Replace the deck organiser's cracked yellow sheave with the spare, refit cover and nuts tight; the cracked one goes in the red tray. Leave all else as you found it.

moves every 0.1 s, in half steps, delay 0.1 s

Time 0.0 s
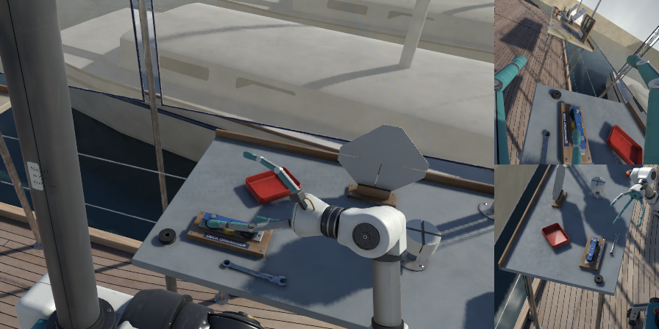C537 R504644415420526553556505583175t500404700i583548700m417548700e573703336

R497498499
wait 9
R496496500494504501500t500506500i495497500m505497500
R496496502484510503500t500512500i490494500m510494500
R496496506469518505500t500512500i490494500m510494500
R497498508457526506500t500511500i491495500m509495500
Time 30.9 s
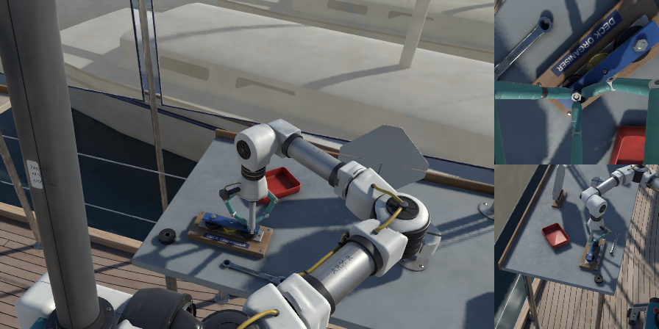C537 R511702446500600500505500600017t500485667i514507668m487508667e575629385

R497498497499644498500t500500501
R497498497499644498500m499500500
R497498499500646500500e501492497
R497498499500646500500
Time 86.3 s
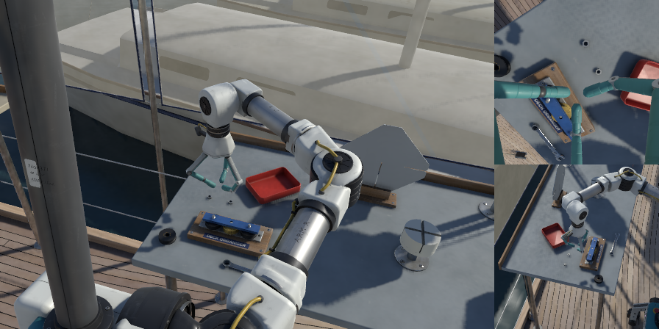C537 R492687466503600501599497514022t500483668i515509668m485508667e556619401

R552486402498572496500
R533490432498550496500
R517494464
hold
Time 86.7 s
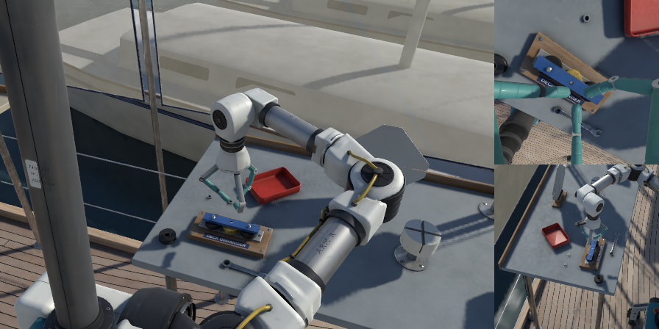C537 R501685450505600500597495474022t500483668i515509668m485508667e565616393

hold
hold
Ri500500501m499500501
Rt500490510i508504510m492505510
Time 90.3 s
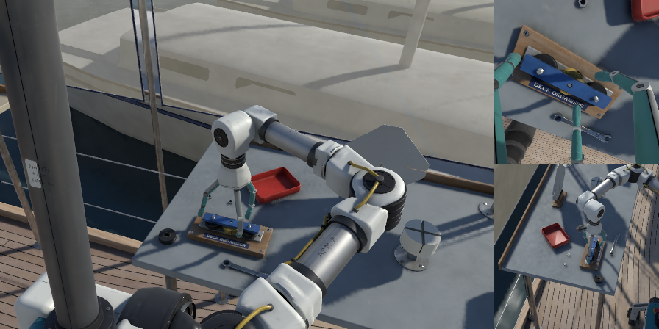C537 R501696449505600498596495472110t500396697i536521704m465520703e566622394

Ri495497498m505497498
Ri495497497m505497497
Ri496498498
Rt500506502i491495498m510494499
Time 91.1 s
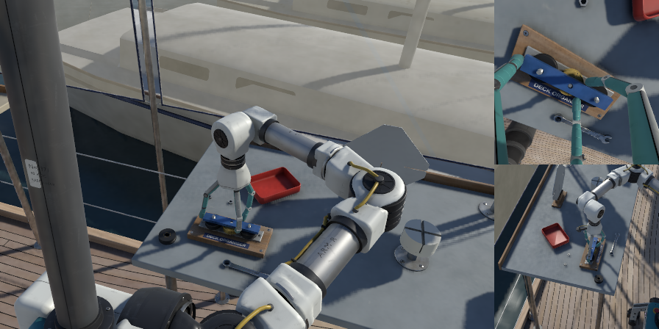C537 R501697449505600498596495472081t500401698i519511701m482510701e566622394

Ri489494499m511494499
Rt500504502i489494498m512494498
Rt500505502
Rt500506502i489496497
Rm511496497
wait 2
R497492499
R497484499
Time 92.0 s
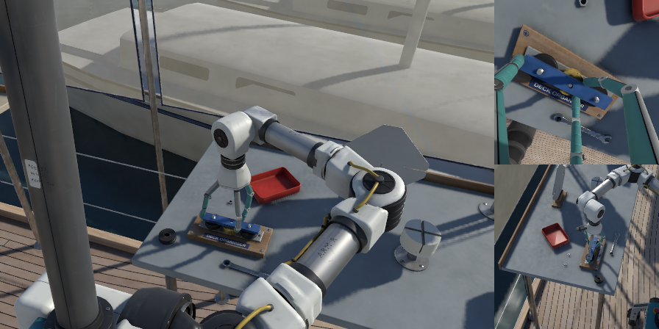C537 R501697449505600498596495472078t500402699i517509702m483508702e566622394

R497476499
R497472499
R497470499
R497470499
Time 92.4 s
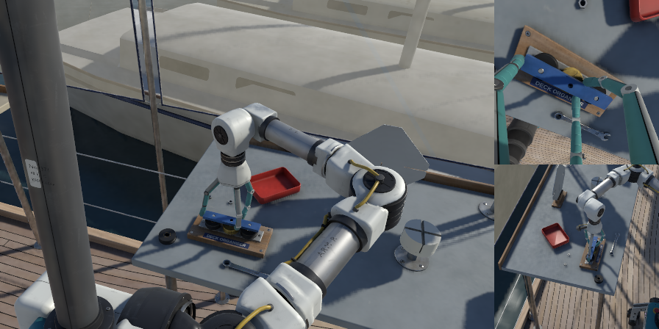C537 R501693449505600498596495472078t500402699i517509702m483509702e566620394

R497476499
hold
hold
hold
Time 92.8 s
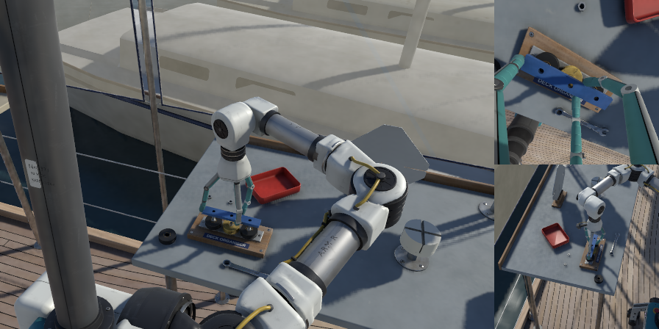C537 R501690449505600498596495472078t500402699i517509702m483509702e566619394

R494492516
R486486537
R475486571e452492539
R468492598
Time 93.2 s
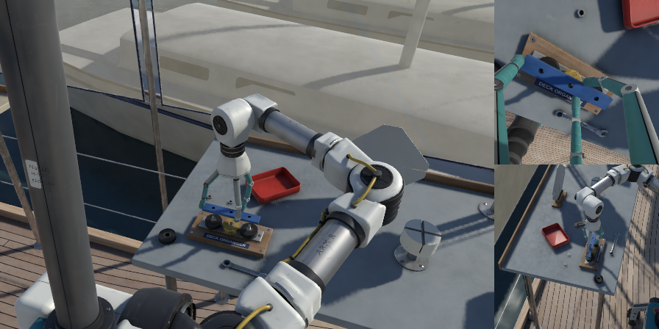C537 R500689454505600498596495472078t500402699i517509702m483509702e562619397

R461496617
R459500622
R462510614
R467522601
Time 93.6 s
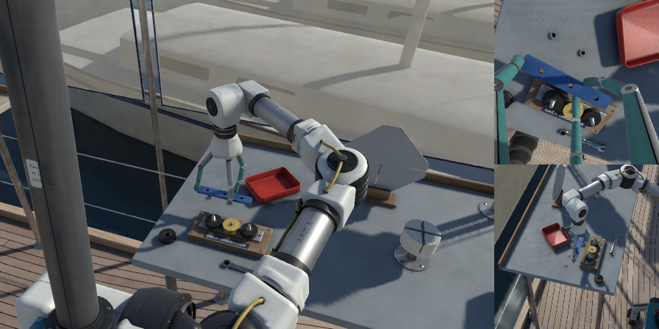C537 R494689472505600497596494472078t500402699i517509702m483509702e551619405

R478544572
R486564542
R494570516
R497562503
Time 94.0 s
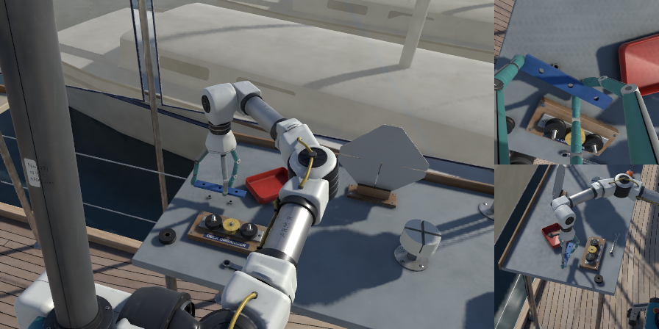C537 R491699484505600498596494471078t500402699i517509702m483509702e539625413

R497544497
R497530497
hold
R499504498
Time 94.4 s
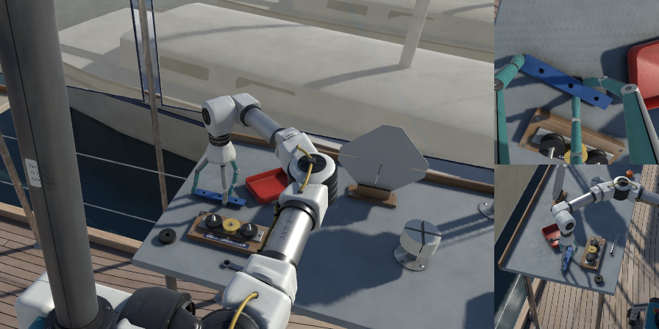C537 R490705484505600498596495472078t500402699i517509702m483509702e539628413

hold
hold
Rt500487494i510506500m491505500
Rt500482492m491505499
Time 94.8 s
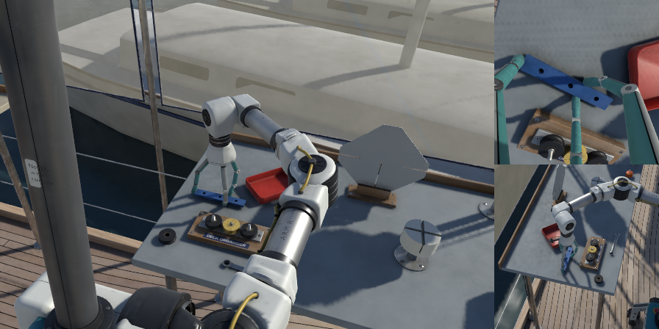C537 R491705484505600499596495472080t500401699i518509702m482509702e540628413

Rt500482492
Rt500496498i506504499m492505499
Rt500503501i501501498m497503499
Rt500505502
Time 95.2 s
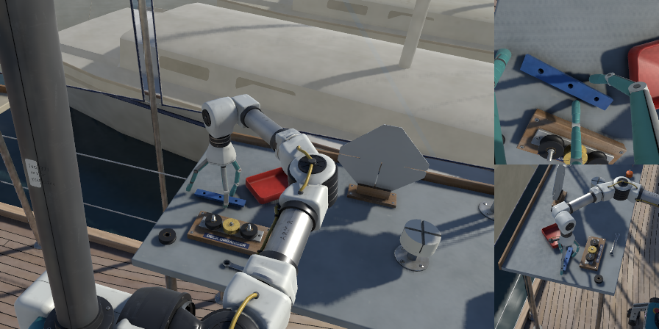C537 R491705484505600498596495472106t500387693i528516701m472515701e540628413

Ri499500499m501500499
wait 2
R491480500t500520506i510506499m490506499
R487460501t500526506m490506500
R486430502502502504500i509505500
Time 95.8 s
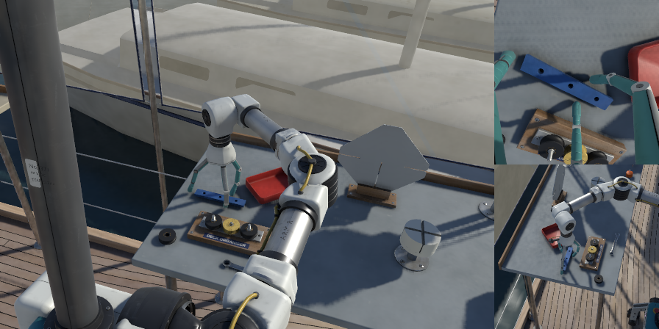C537 R490704484505600498596495472103t500400697i532518700m468518699e539627413

R491412495503506507500t500508501i503502500
R499414478504526509500t500505502i491495499m508495499
R509430456503550507500t500503500i500501500m499501500
R513456441502570504500t500508500i502501500m498501500
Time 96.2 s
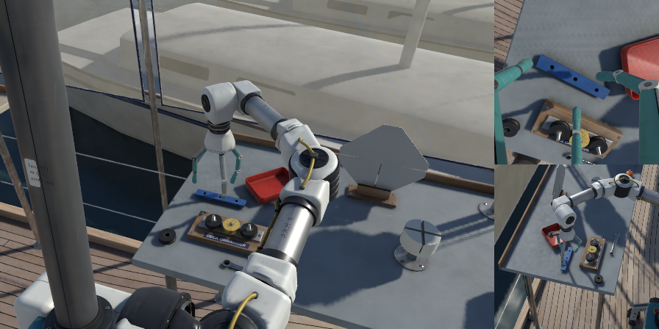C537 R489691483501600500593499464094t500416700i533519699m467519699e543622410

R513478432501582502500t500509499e555482466
R513492428498586501500t500511500e552482465
R513498428498588501500t500511500
R515496427498588501500t500511500
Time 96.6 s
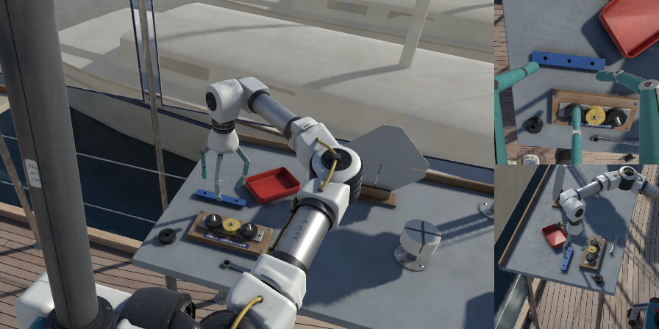C537 R492688472500600501568500427092t500428700i537521699m463521699e552618404

R513496428498586501500t500511500
R513496428498586501500t500511500
R514496430497588499500t500511500
R513498428497588499500t500511500
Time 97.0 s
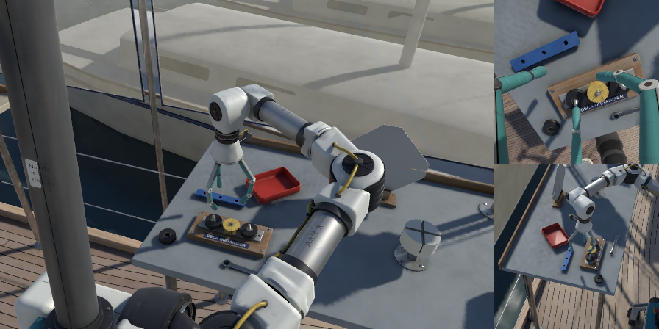C537 R494687460500600501524501403083t500443700i537521699m463521699e560616398

R512500431499584498500t500512500
R509508443500568500500t500506499i491495499m509495499
R506518460500548500500t500516497i477487495m523487495
R503518479498526501500t500501500i500500501m500501500
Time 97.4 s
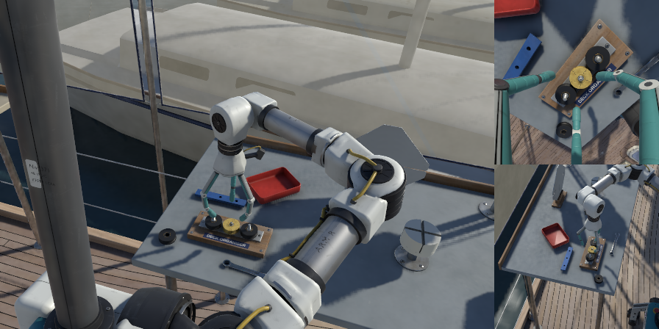C537 R497688449500600501479501402068t500455699i533519699m467519699e566615392

Rt500499501i509505502m491506502
Rm485509503
hold
hold
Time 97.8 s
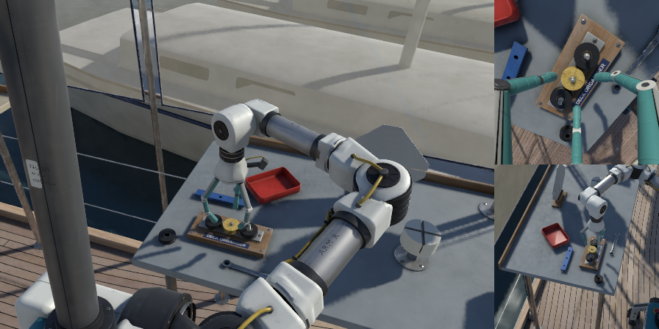C537 R497690448500600500472500404072t500456700i536521700m464522700e566616392

hold
R497514499e500500500
R497528499e501508502
R497540499
R497540499
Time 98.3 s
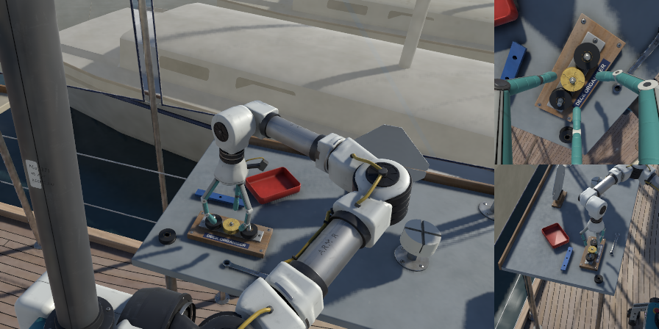C537 R497693448500600500472500404073t500456700i537521700m463522700e566616392

R497536499
R497530499
R497522497
hold
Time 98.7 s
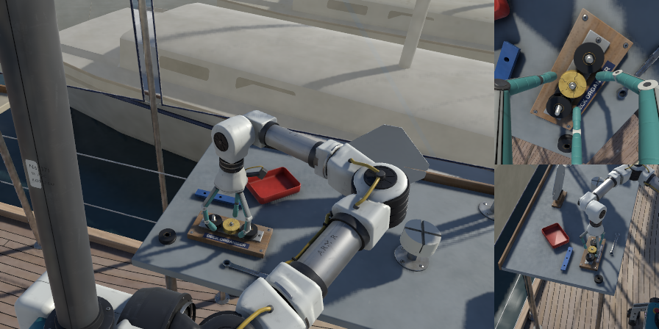C537 R497699448500600500472500404073t500456700i537521700m463522700e566619393

hold
hold
Rt500503500i497498500m502498500
Rt500505500i495497500m504497500
Rt500505500
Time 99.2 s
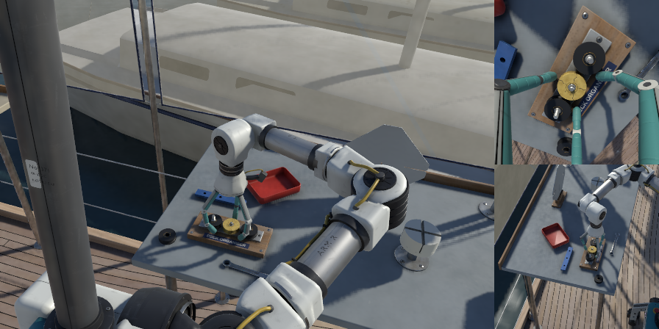C537 R497700448500600500472500404071t500458700i536520700m464521700e566619393

Rt500505500i495497500m505497500
Rt500505500i495497500m505497500
Rt500501500i495497500m505497500
Ri495497500m505497500
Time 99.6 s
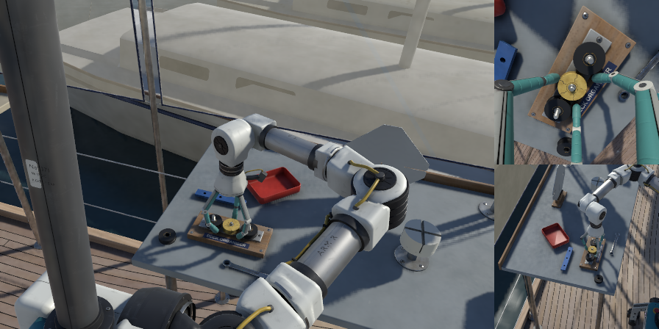C537 R497700448500600500472500404058t500463700i530517700m470517700e566619393

Ri495497500m505497500
Ri495497500m505497500
Ri495497500m505497500
Ri495497500m505497500
